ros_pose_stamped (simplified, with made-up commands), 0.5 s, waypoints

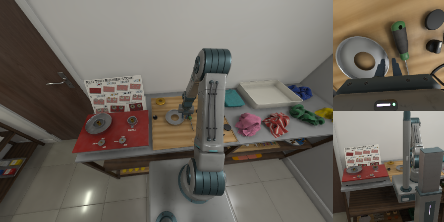R 507 -45 42, 0 0 -100, -22 -98 0, 19. Base. Camera -1 143 759, 63 -6 -78, -9 -100 0
pose: {position: {x: 0.5070, y: -0.0446, z: 0.0415}, orientation: {x: -0.994, y: 0.112, z: 0.001, w: 0.002}}
gripper: {position: 0.0188}
base: {forward: 0.0000, left: 0.0000, turn_left: 0.000}

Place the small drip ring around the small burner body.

pose: {position: {x: 0.5073, y: -0.0446, z: 0.0350}, orientation: {x: -0.994, y: 0.106, z: 0.000, w: 0.000}}
gripper: {position: 0.0000}
base: {forward: 0.0002, left: 0.0000, turn_left: 0.000}
